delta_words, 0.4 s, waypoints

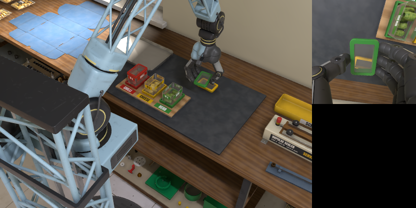R 200 979 1156, 0 100 0, -88 0 48, 54, tips 0 -40 176, 30 37 178, 0 37 178, -30 37 178. Base. Camera 1119, 0 70 71, 100 0 0

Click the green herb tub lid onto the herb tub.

R left 96 down 1 near 8 cw 7 close 15t500508499i500496499m500496499r500496499 B500500500
